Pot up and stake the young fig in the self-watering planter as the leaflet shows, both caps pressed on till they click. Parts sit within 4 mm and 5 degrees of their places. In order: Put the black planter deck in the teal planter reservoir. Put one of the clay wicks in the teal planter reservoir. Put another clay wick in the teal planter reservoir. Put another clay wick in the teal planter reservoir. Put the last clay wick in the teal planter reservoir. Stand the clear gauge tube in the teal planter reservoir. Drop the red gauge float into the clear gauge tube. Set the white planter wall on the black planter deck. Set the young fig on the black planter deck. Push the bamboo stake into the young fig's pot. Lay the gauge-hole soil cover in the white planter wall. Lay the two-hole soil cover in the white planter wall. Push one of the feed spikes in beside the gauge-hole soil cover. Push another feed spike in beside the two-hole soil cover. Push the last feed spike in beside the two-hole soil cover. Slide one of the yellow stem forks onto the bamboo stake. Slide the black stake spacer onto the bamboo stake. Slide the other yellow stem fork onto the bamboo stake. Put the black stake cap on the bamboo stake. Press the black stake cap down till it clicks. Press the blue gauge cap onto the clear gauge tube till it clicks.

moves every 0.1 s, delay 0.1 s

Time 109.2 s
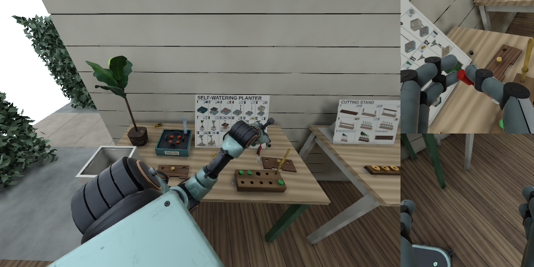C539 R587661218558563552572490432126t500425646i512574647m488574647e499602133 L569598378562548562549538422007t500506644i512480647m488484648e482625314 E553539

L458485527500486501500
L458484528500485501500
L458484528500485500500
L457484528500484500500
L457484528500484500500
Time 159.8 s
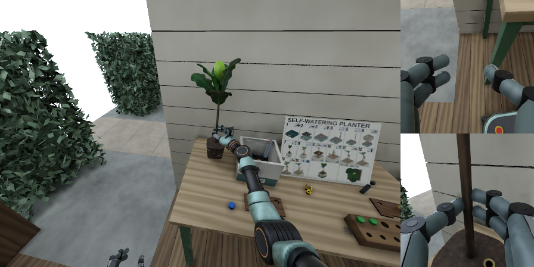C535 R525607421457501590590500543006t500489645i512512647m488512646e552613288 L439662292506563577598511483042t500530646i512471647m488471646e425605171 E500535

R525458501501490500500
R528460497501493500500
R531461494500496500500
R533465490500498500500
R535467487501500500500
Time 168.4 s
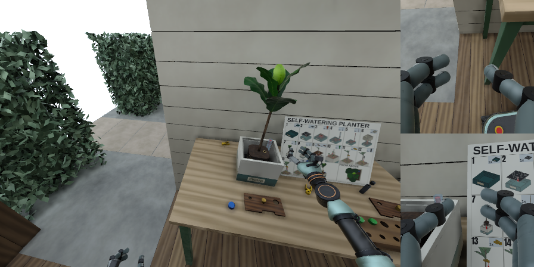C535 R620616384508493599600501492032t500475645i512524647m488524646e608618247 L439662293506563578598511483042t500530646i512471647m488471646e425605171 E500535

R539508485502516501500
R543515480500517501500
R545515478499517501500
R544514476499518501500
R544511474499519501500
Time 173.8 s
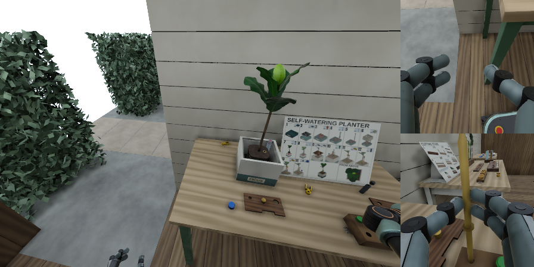C535 R714632316600502509509500400007t500487646i512511647m488511648e620606244 L439662293506563578598511483042t500530646i512471647m488471646e425605171 E500535

Rt500521490i500487493m500485493
Rt500522489i500485493m500483492
Ri500485493
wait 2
R500495500
R500490500
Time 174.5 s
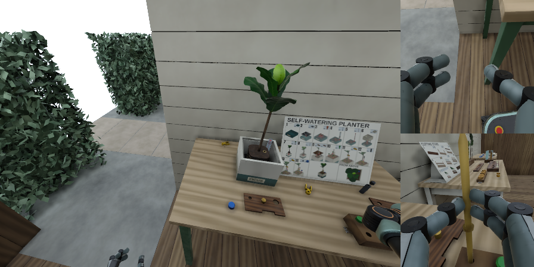C535 R714632316600502509509500400004t500489645i512510646m488510647e620606244 L439662292506563578598511483042t500530646i512471647m488471646e425605171 E500535

R500486500
R499486500
R499486500
R499486499
R500482499
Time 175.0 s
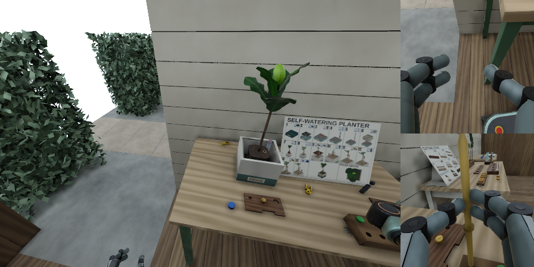C535 R714625316600502509509500400004t500489645i512510646m488510647e623603242 L439662293506563578598511483042t500530646i512471647m488471646e425605171 E500535

R499479500
R494480503500498500500
R487482506500496500500
R478484509500495500500
R470486512500495500500
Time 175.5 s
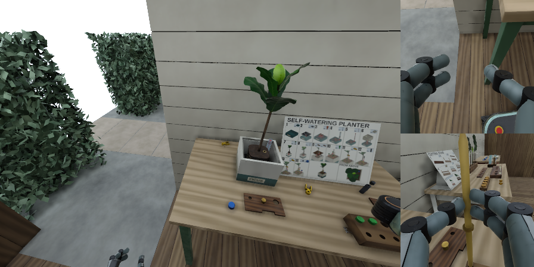C535 R710615318599502513513500401004t500489645i512510646m488510647e628596237 L439662293506563578598511483042t500530646i512471647m488471646e425605171 E500535

R463486514500495500500
R457485515500494500500
R454484515500494500500
R452483515500494500500
R450482515500493499500
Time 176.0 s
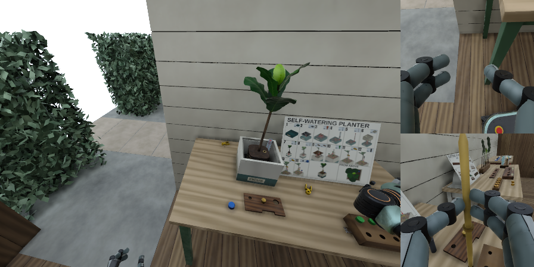C535 R689607325597502523523500403004t500489645i512510646m488510647e631591234 L439662293506563578598511483042t500530646i512471647m488471646e425605171 E500535

R450482514500492499500
R450482513500492500500
R451481513500492500500
R452481513500491500500
R451481513501490500500
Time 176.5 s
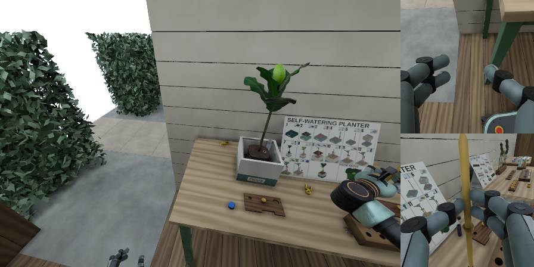C535 R663597333593502537537500407004t500489645i512510646m488510647e628596234 L439662293506563578598511483042t500530646i512471647m488471646e425605171 E500535

R452480512501489499500
R452479513500488499500
R453479514500487500500
R456480514500487500500
R462482513500488499500
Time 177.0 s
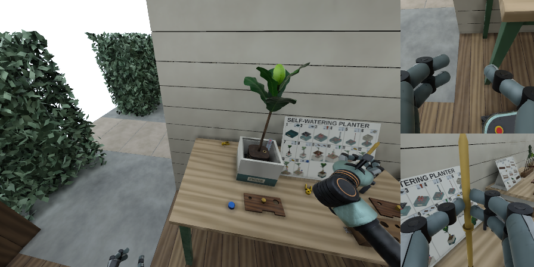C535 R638587340583502555555500416004t500489645i512510646m488510647e620607238 L439662293506563578598511483042t500530646i512471647m488471646e425605171 E500535

R467484512500489499500
R474487511501491500500
R481491509501493500500
R489495506500495500500
hold
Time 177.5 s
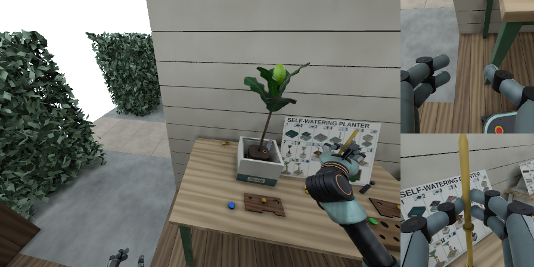C535 R624579346574502568568500426004t500489645i512510646m488510647e610617243 L439662292506563578598511483042t500530646i512471647m488471646e425605171 E500535

hold
hold
hold
hold
B498497504
B496491510
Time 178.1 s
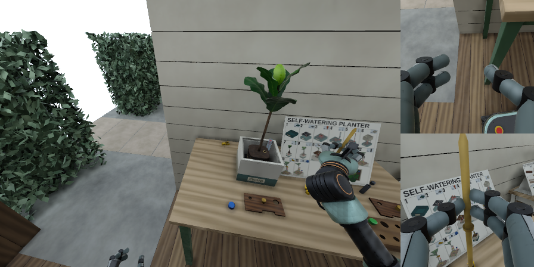C535 R623579347573502569569500427004t500489645i512510646m488510647e610616243 L439662292506563578598511483042t500530646i512471647m488471646e425605171 E500535

B493483517
B490476524
R503501499 B487470532
B485463539
B482457545
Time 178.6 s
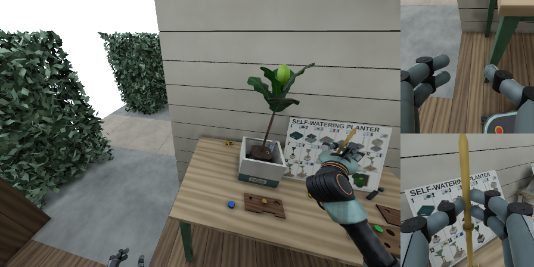C535 R624579347573502569569500427004t500489645i512510646m488510647e611616243 L439662292506563578598511483042t500530646i512471647m488471646e425605171 E500535

B480452551
B479447556
B478443560
B476438565
B476436567
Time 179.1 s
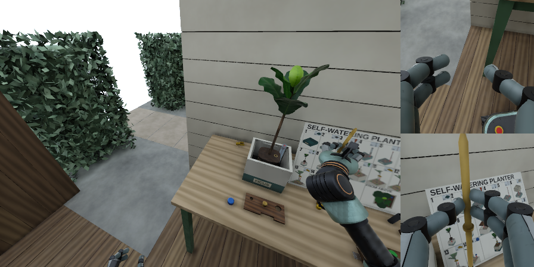C535 R624579347573502569569500427004t500489645i512510646m488510647e611616244 L439663292507563578598511483042t500530646i512471647m488471646e426605171 E500535

B475433570
B474432572
B473430574
B474430573
B474431572
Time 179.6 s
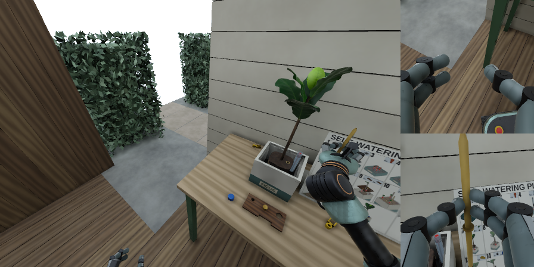C535 R624579347573502569569500427004t500489645i512510646m488510647e611616244 L439663293506563578598511483042t500530646i512471647m488471646e426605171 E500535

B474431572
B474433570
B475436568
B477440564
B479444559
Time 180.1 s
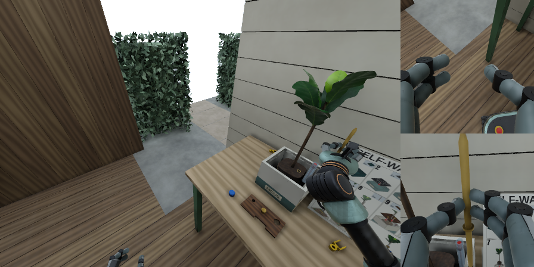C534 R624579347573502569569500427004t500489645i512510646m488510647e610616244 L439662293506563578598511483042t500530646i512471647m488471646e425605172 E500535

B479448555
B481454549
B483459544
B486465537
B488472530
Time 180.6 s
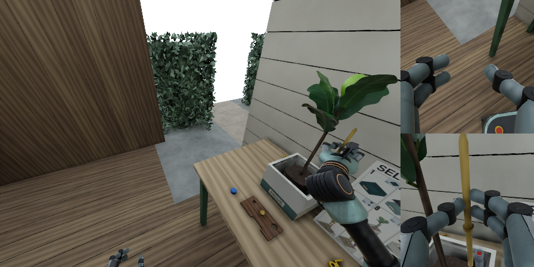C534 R624579347573502569569500427004t500489645i512510646m488510647e610616244 L439662293506563578598511483042t500530646i512471647m488471646e425605172 E500535

B490478524
B493485517
B497492508
hold
hold
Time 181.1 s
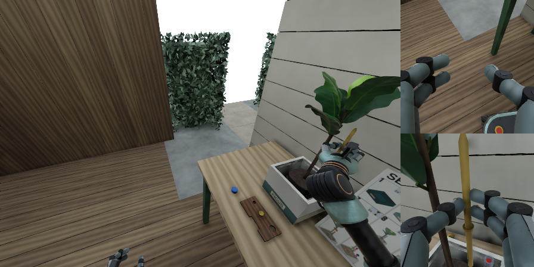C534 R624579347573502569569500427004t500489645i512510646m488510647e610616244 L438662293506563578598511483042t500530646i512471647m488471646e425605172 E500535

hold
hold
hold
hold
hold
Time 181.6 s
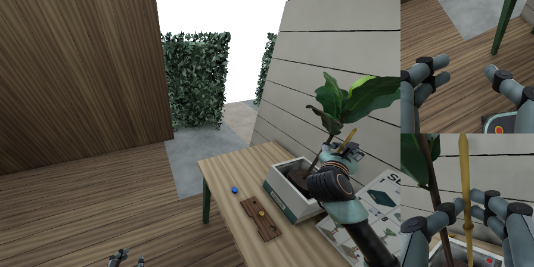C535 R624579347573502569569500427004t500489645i512510646m488510647e611616244 L439662293506563578598511483042t500530646i512471647m488471646e425605171 E500535

R500508498500499500500
R500516497500498500500
R497518500500496500500t500519490i500484492
R494516504500494500500
R495517504500495500500
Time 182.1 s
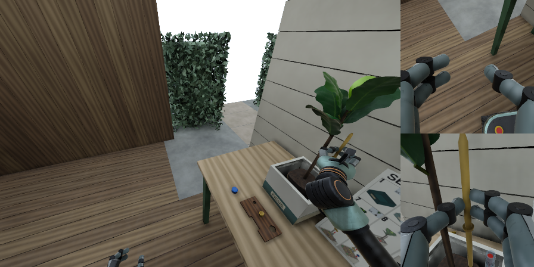C535 R623584347570502572572500430004t500489645i512510646m488510647e612615239 L439662293506563578598511483042t500530646i512471647m488471646e425605172 E500535

R497520502
R499520500500499500500
R500516500
R500510500
hold
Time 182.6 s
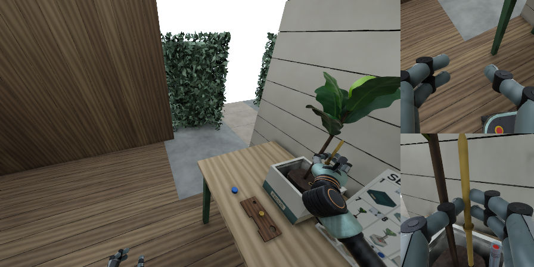C535 R622593348567502574574500433004t500489645i512510646m488510647e610618235 L439662293506563578598511483042t500530646i512471647m488471646e425605171 E500535

hold
hold
R498500500
R496501501499500501500
hold
hold
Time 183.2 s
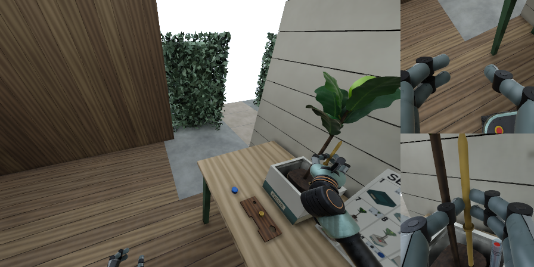C535 R621593348567503574574500433004t500489645i512510646m488510647e608619235 L439662293506563578598511483042t500530646i512471647m488471646e425605171 E500535

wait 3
R499502500501500500500
R500503500
R500503499
R500503499
R500505500
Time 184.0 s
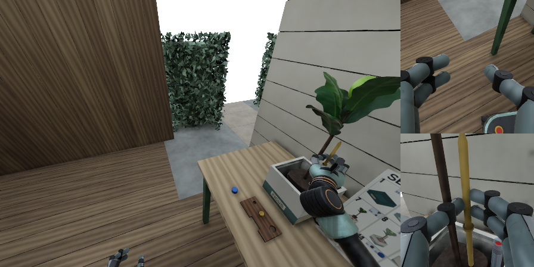C535 R621594348567502574574501433004t500489645i512510646m488510647e607620234 L439662292506563578598511483042t500530646i512471647m488471646e425605171 E500535

R500507500
R500510500
R499514500
R499520500
R500525499
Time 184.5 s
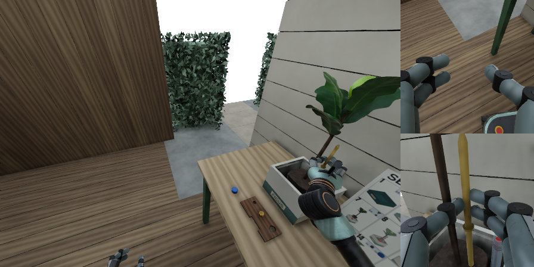C535 R621598348567502574574501433004t500489645i512510646m488510647e604622233 L439662293506563578598511483042t500530646i512471647m488471646e425605171 E500535

R500526499
R500526500
R499522500
R499517500
R500509500
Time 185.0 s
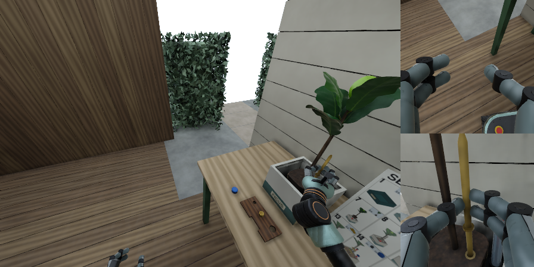C535 R621610348567502574574501433004t500489645i512510646m488510647e598626229 L439662293506563578598511483042t500530646i512471647m488471646e425605171 E500535

R500504500
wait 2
R500501500t500510496i500492497m500491497
Rt500499500i500499500m500499500
R500500500t500499500i500501500m500501500
R499500499t500498500i500503500m500503500
R495500494t500497499i500504499m500504499
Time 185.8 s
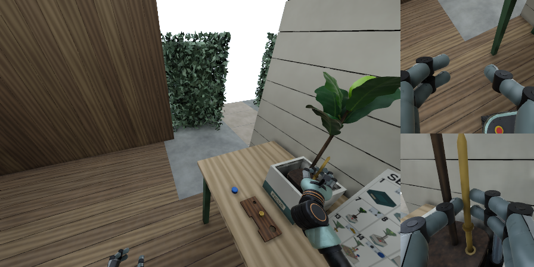C535 R621612348567502574574501433007t500487646i512511647m488511647e597626228 L439662293506563578598511483042t500530646i512471647m488471646e425605171 E500535

R490500489t500492500i500508500m500509500
R486500484t500492500i500508500m500509500
R485500483501500499500m500506500
R491502483500500496500
R499503484500501492500
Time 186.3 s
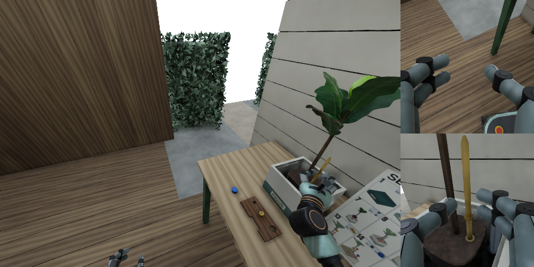C535 R616612342567502574574501433024t500479645i512519646m488520647e592628223 L439662293506563578598511483042t500530646i512471647m488471646e425605171 E500535

R505502485500501489500i500501500
R506503485501500486500
R505502486501499483500
R503501487501498482500
R501500489500496481500
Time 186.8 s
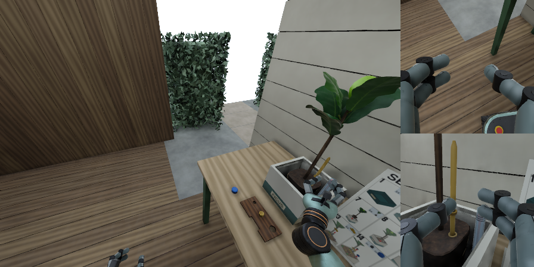C535 R617612334566487574573486433026t500478645i512521646m488521647e595625214 L439662293506563578598511483042t500530646i512471647m488471646e425605171 E500535

R498499491500495480500
R495500493501493481500
R493500494501492482500
R490501495500492482500
R488502496500491482500
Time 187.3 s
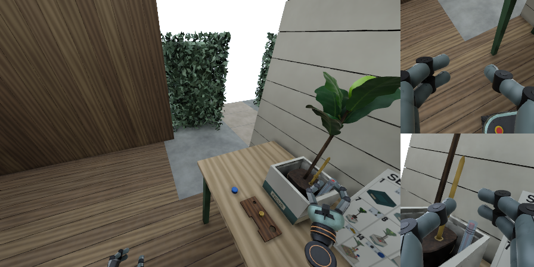C535 R615611330550467580570462440026t500478645i512521646m488521647e602618207 L439662293506563578598511483042t500530646i512471647m488471646e425605171 E500535

R486503497500490482500
R485504498499490483500
R483505498499489483500
R482506498499489484500
R481507498499489484500
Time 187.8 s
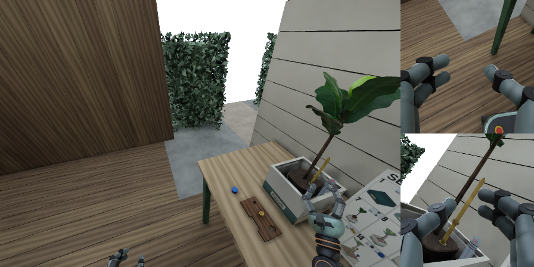C535 R607612328523456587564440452026t500478645i512521646m488521647e608612204 L439662293506563578598511483042t500530646i512471647m488471646e425605171 E500535

R480508498499488484500
R480508498499488484500
R479509497499488484500
R479510496499488485500
R479511496499488485500
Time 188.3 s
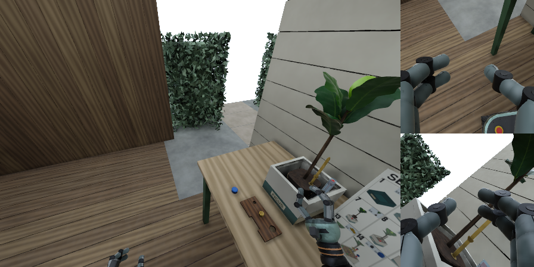C535 R596616327492455589552422466026t500478645i512521646m488521647e613608205 L439662293506563578598511483042t500530646i512471647m488471646e425605171 E500535

R479511496500487484500
R478512495500487484500
R478512495500487485500
R478512494500488484500
R479512494501488484500
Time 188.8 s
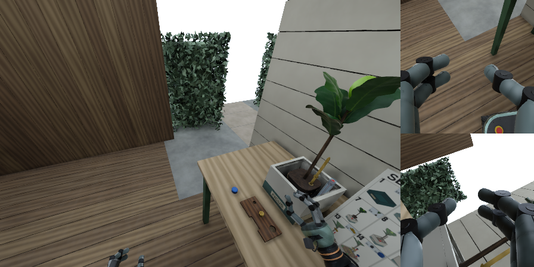C535 R584622325460463584535409476026t500478645i512521646m488521647e616606207 L439662293506563578598511483042t500530646i512471647m488471646e425605171 E500535

R480513493501487485500
R480513493501487485500
R481513493501487485500
R481514492502487484500
R481514492502487484500
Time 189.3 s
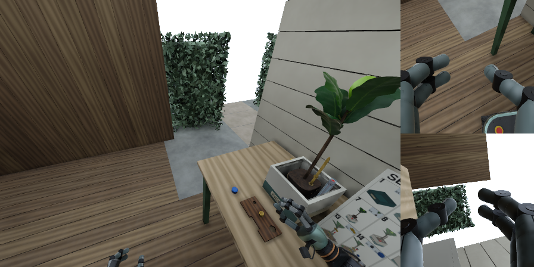C535 R573628321434475571514403480026t500478645i512521646m488521647e618605210 L439662293506563578598511483042t500530646i512471647m488471646e425605171 E500535

R482514493503488484500
R484514493503488484500
R485514492503487484500
R486514492503487485500
R487514493503488485500
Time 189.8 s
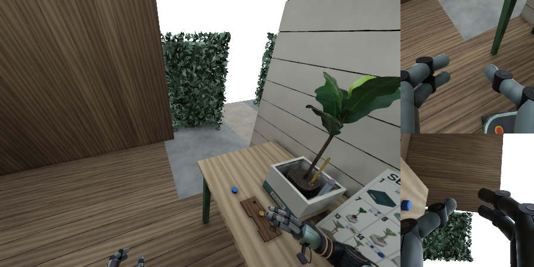C535 R563636316416494554491404475026t500478645i512521646m488521647e619605213 L439662293506563578598511483042t500530646i512471647m488471646e425605171 E500535

R489514494503489485500
R490513495504488484500
R491514495504488484500
R493514496504489484500
R495514497504490484500
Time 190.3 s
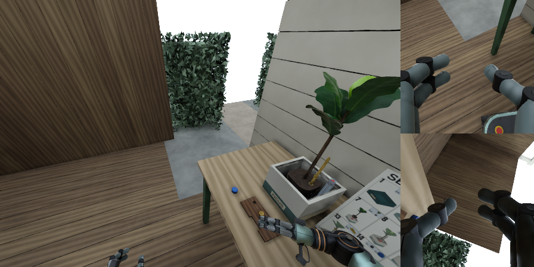C535 R557643313408516535472411465026t500478645i512521646m488521647e618607218 L439662293506563578598511483042t500530646i512471647m488471646e425605171 E500535

R497514498504490483500
R498514499504490483500
R500513501505490483500
R501512503505491483500
R503511504505492482500
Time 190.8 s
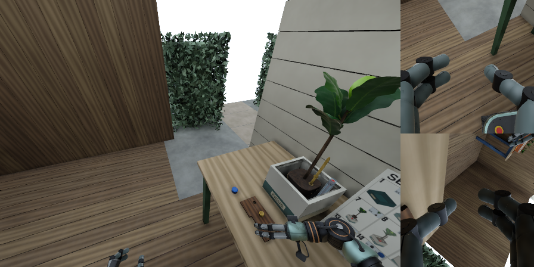C535 R556651311411541521455425451026t500478645i512521646m488521647e617610222 L439662293506563578598511483042t500530646i512471647m488471646e425605171 E500535

R505510505505493482500
R507509507505493482500
R508508508504494482500
R510506510505495481500
R512504512505496481500
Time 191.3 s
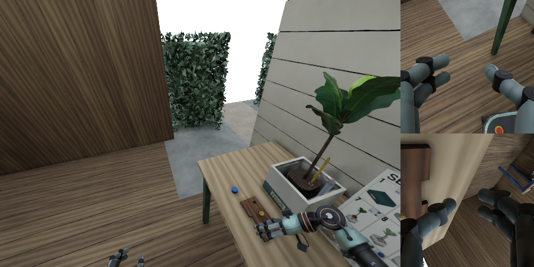C535 R560656314426566515441447439026t500478645i512521646m488521647e615613228 L439662293506563578598511483042t500530646i512471647m488471646e425605171 E500535

R514502514506497481500
R514500515506498481500
R514498515506498481500
R515497515505499482500
R515496515505501484500
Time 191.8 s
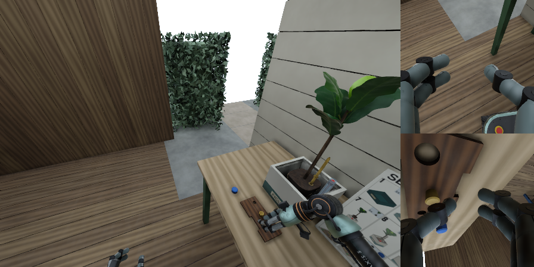C535 R567657322451585519431476431026t500478645i512521646m488521647e612616233 L439662293506563578598511483042t500530646i512471647m488471646e425605171 E500535

R513495514505502486500
R510497512504501488500
R507501510503501490500
R501508507
R497513505501501498500
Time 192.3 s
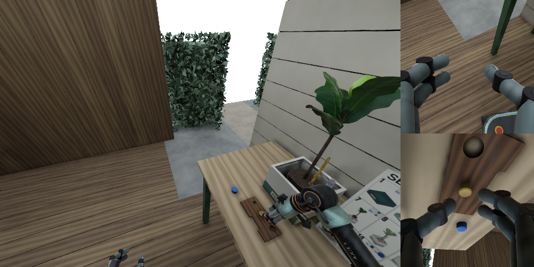C535 R574655329473592526427498431026t500478645i512521646m488521647e606620238 L439662293506563578598511483042t500530646i512471647m488471646e425605171 E500535

R498511503
R499505501
hold
hold
R497506502t500498500i500502500m500502500
